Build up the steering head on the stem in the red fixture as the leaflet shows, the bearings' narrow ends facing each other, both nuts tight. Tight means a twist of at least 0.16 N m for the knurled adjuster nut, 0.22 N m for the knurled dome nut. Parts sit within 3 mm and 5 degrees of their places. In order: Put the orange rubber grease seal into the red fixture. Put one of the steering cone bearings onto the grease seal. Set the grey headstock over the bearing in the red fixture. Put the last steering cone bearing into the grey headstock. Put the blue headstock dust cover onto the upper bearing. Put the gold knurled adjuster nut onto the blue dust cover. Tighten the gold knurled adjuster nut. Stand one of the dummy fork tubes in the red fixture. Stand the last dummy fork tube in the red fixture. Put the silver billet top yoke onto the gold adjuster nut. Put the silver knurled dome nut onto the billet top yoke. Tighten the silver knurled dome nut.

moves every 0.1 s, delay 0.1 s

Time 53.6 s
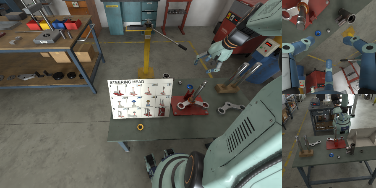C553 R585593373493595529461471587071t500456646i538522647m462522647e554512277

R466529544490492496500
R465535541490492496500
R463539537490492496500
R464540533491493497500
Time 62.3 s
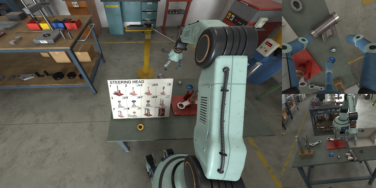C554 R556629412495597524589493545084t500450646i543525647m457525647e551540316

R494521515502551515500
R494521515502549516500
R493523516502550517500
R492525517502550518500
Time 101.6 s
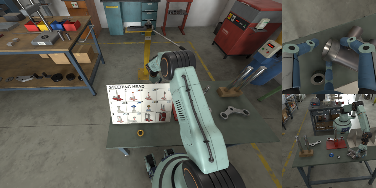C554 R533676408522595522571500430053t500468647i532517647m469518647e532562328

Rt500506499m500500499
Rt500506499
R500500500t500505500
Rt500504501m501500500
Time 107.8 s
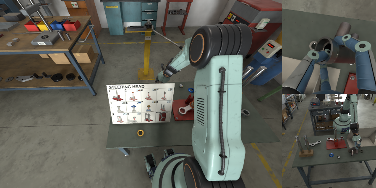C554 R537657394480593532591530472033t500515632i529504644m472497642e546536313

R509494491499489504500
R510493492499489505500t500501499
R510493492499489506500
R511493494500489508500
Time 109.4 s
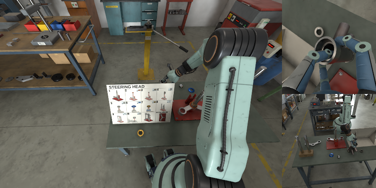C554 R545652388452586517587549502033t500515632i529506645m473495641e558539315

R519493502497493514500
R522494505496495516500
R524495506495498517500t500501499
R524496507495500518500
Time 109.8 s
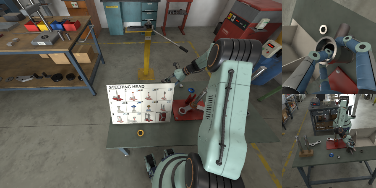C554 R553650389434574507575566505033t500516632i529508645m473495641e568548320

R522497506496500517500
R517499504496500514500
R512499503497500510500
R508499502499500506500
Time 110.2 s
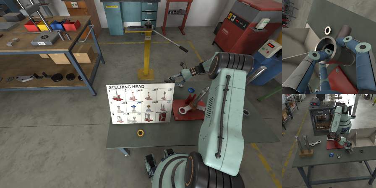C554 R561649391418557502557582500033t500516632i528510646m473495641e580565325

R504499501500500503500
R501499500500501502500
hold
R501498499500500500500
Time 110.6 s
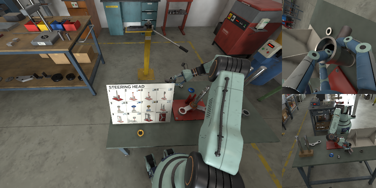C554 R562650391416554503554584499033t500515632i528510646m473495641e581567325

Rt500502498
hold
R500498501500500501500
R500498504500500502500
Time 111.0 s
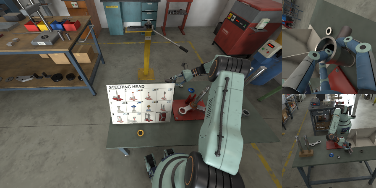C554 R562650391416554502554584499033t500516632i528510646m473495641e581568326

R501499506500500504500t500501499
R501500506500500505500
R501501506500500504500
R500500506
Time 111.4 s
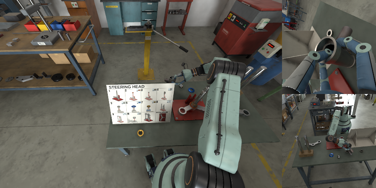C554 R562650394413549502549587499033t500516632i528511646m473495641e583574327

R500501504
R500501501
R500501499
hold
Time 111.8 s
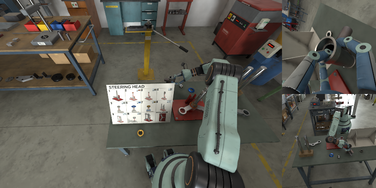C554 R562651395413549502549587499033t500515632i528510646m473495641e583575328

hold
R501499500
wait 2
R500501500501500501500t500502498
R500503500
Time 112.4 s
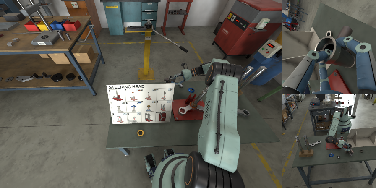C554 R562651395413549502549587499033t500515632i528510645m473494641e583575328

R501498500500500499500m536501483
Ri461486476m536503484
R500497500500500501500t500501499
R500498499
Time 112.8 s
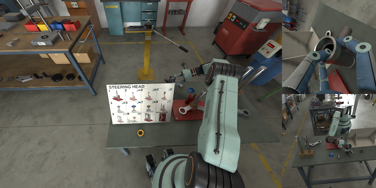C554 R562651395413549502549587499033t500516631i528510645m473493640e583576328

hold
hold
R500498495502499500500i462484475
R501499490504498501500
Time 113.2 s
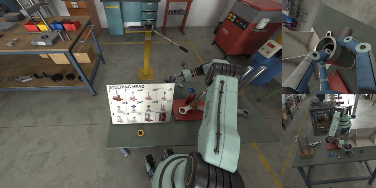C554 R562651395413548503548587500033t500515632i528510645m473493640e583575327

R502499488505497501500i462484476
R502499488505497501500
R501499487505497501500i461486476
R502500487505496501500
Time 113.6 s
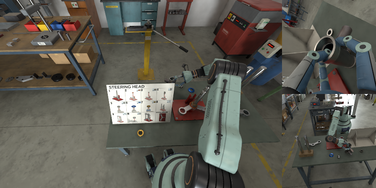C554 R562651391412547503548588508032t500515632i529508645m473493640e583572326

R503500488505496501500t500502498i460488476
R502501488504497501500
R502502490503497501500
R502501493i459490476m536501483
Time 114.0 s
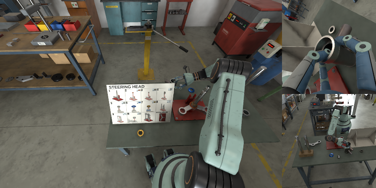C554 R563652385411546502546587518033t500515632i530506645m474495641e584569325

R501501496500499500500i458491476m536500482
Ri458493476
Ri460489476
Rt500501499
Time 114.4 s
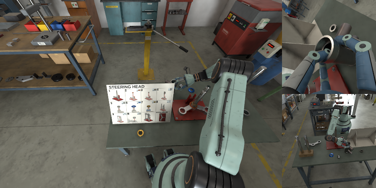C554 R564652384411546502545587519033t500515632i530504645m474495641e585569325

hold
R500500499i460490477
R501500498
R502500498t500502498
R502500498
R501499498
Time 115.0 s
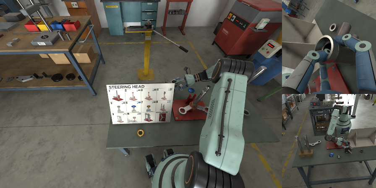C554 R564652383411546502545587519033t500515632i531504644m474495641e585569325

R501499498
hold
hold
R500499499
Rt500501499
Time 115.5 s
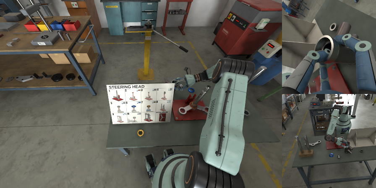C554 R565652383411546502545587519033t500516631i531504644m474495641e585569324

R500500499500500500500t500499502i461489477m534498482
Rt500493504i467493484m528501488
Rt500474512i483502496m513510500
Rt500459513i496510502m499518505
Rt500461510i499511502m496520506
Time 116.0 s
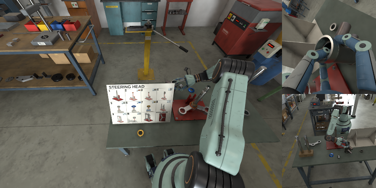C554 R565652383411545502545587520023t500500640i531505645m473496642e585569324

Rt500473505i498511502m496520505
Rt500468506i482500496m519501496
Rt500476504i466486484m535485483
Rt500493502i461480477m541479475
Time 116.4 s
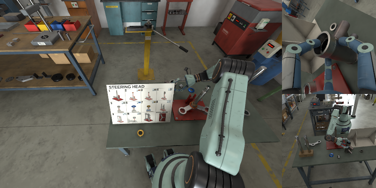C554 R565652383411546502545587519054t500459649i530514647m472514647e585569324

R500499500t500497500i499504500m499505500
Rt500515496m496512501
Rt500517495m480517508
Rt500518495m490508503
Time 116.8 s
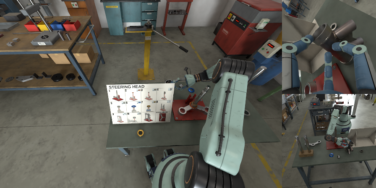C553 R565652383411545502545587519049t500455649i523514645m477512645e585568325

Rt500517496i503501501
R500503500t500517496i501500500
R500503500t500517496
R500503500t500517496
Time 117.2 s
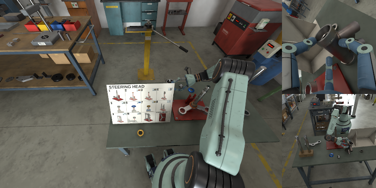C553 R565651383411545502544588519054t500461647i528516647m471517647e585568325

R500503500t500517496
R499500500t500506499
R499499500t500500501m501499500
R499499500t500498501
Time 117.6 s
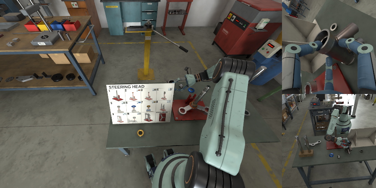C554 R565651383411546502545587519046t500475644i528517646m470517647e585568324

Rt500497501m502499500
R500498500t500496501
Rt500495501m501500500
Rt500496501
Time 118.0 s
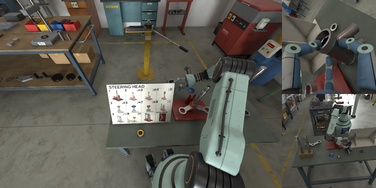C554 R565651383411546502545587519047t500471646i529517646m472516647e585567324

Rt500496501
Rt500498501
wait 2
R500498500t500498500i501500500m498501500
R501497500
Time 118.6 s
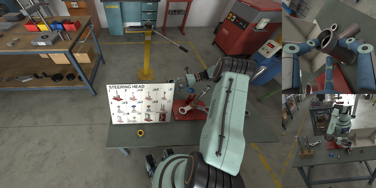C554 R565651383411546502545587519050t500467647i529517647m472516647e585568324

R501496500i501500500
R501496500
R502496500
R502497500
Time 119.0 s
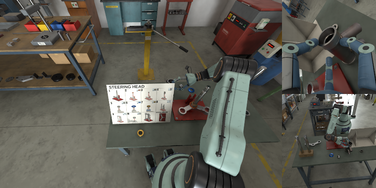C554 R565649383411546502545587519054t500465647i531518647m470517647e585567324

R502497500
R503498500
R504498500
R504499500
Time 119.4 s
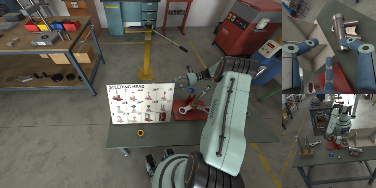C554 R566648383411546502545587519054t500465647i531517647m470517647e586566323

R503499500
R503498500
R503498500
R503498499
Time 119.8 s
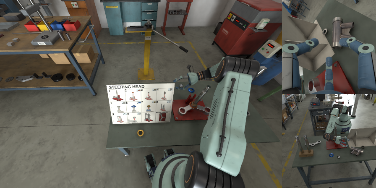C554 R568647383411546502545587519054t500465647i531517647m470517647e586566323

R503499499
R504498500
R504498501
R503498500t500495500i504503500m495503500
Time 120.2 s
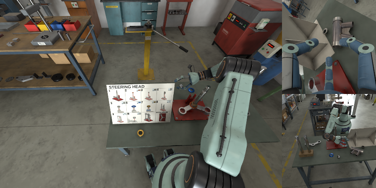C554 R570646383411546502545587519054t500465647i531517647m470517647e587566323

R504498500t500492500i507504500m493504500
R505496500i506504500
R507494500
R508493500m498501500
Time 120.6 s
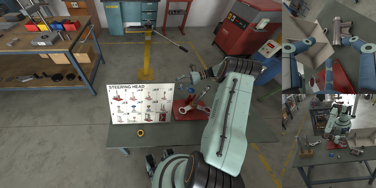C554 R572644383411546502545587519068t500458647i537521647m464521647e588566322

R508492500
R508492500
R505495500
hold
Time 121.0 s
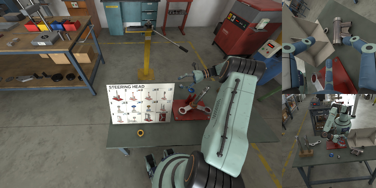C554 R575642383411546502545587519069t500457647i537521647m463521647e589566321

hold
R488502502498502496500t500501500i499499500m501499500
R474503505496504490500t500507498i492495498m509495498
R462504508493508481500t500501500i499499500m501499500
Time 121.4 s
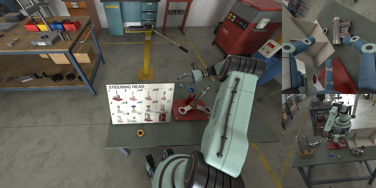C554 R569642384414551503551585515066t500459647i535520646m465520646e585561321

R455505509491512474500t500510498i489494497m511493497
R452505509491516470500t500498501i502502501m497502501
R452506509492519467500m497502501
R457506508494519469500
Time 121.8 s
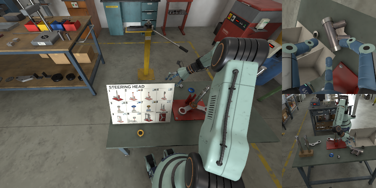C554 R553646388439579509579562493056t500463646i531518646m469518646e570547318

R464506507497517474500
R469506506499516478500
R472506506500514481500i501500500
R474506505501512483500
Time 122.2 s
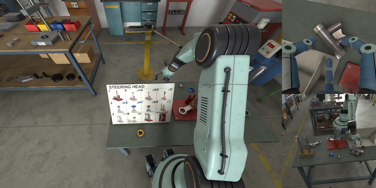C554 R539649391474595515591529469065t500460647i534520647m465520647e551536313

R475507505501512484500
R476508505502511486500
R476510505502511487500
R476513505503510488500
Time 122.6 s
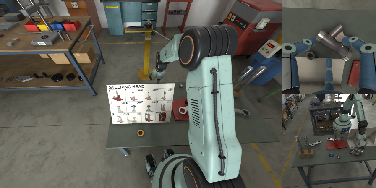C554 R528652393499598519589510455065t500460647i535520647m465520647e539537313

R477516505503508489500
R484517503502505493500
R492515502
R497508501
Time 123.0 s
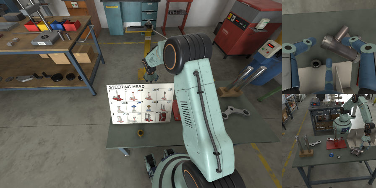C554 R521659395514597521584500446065t500460647i535520647m465520647e530543316

hold
hold
hold
R500500500500501500500
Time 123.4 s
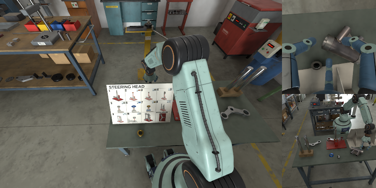C554 R520660395514597522584500446065t500460647i535520647m465520647e529544317

hold
R498501500 B500498500
R496500500 B499496500
R495500500 B498495500
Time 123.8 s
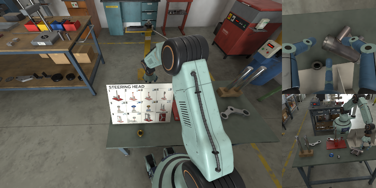C553 R520660395514597522584500445065t500460647i535520647m465520647e529545317

R494500500 B498494500
R492500500 B498492500
R491500500 B498491500
R490500500 B498490500
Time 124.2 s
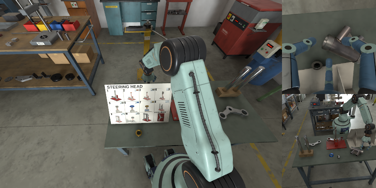C554 R517660396514597522584500445065t500460647i535520647m465520647e527545317

R488500499 B498489500
R487500499 B497487500
R487501500 B497487500
R485500500 B497486501
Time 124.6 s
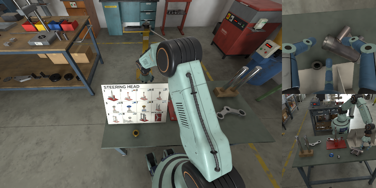C554 R511660395514597521584500445065t500460647i535520647m465520647e524546317

R485500500 B496485501
R485500500 B496485500
R484500499 B496485500
R483500500 B496484500
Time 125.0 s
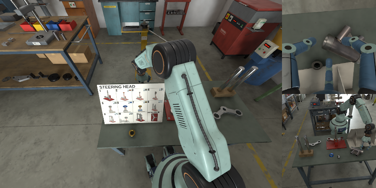C553 R503660395514597521584500445065t500460647i535520647m465520647e521548317

R483500500 B496484500
R483500500 B496483500
R483500500 B496483500
R483500500 B497484500
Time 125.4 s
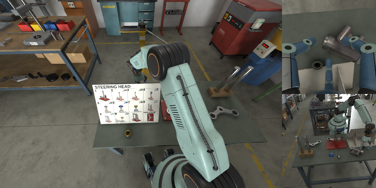C553 R497660395514597521584500445065t500460647i535520647m465520647e517550317

R484500500 B497485500
R485501500 B496485501
R485500500 B496485501
R486499499 B497486500
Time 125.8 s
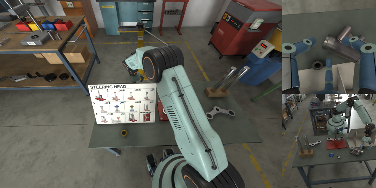C554 R490660395514597521584500445065t500460647i535520647m465520647e514552317

R486500500 B497487500
R487501500 B497488500
R488500499 B497489500
R490499499 B498490500
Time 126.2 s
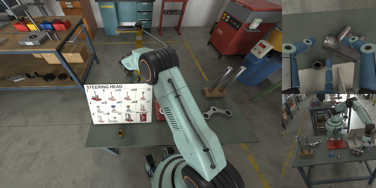C554 R484660395514597521584500445065t500460647i535520647m465520647e511554317

R491500500 B498492500
R493501501 B498493500
R494501500 B499494500
R495500500 B499495500
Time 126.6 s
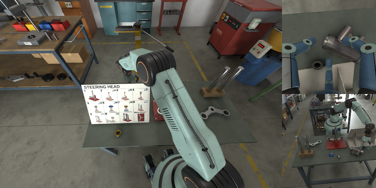C554 R481660395514597521584500445065t500460647i535520647m465520647e510556317

R497500500 B499497500
R498500500
hold
hold
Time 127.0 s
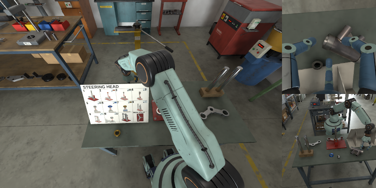C553 R479660395514597521584500445065t500460647i535520647m465520647e509557317

hold
hold
R502510500
R503519500
R503520500
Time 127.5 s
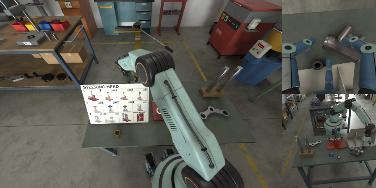C553 R480662395514597522584500445065t500460647i535520647m465520647e509557317

R501516500
R500513500
R500513500
R500512500
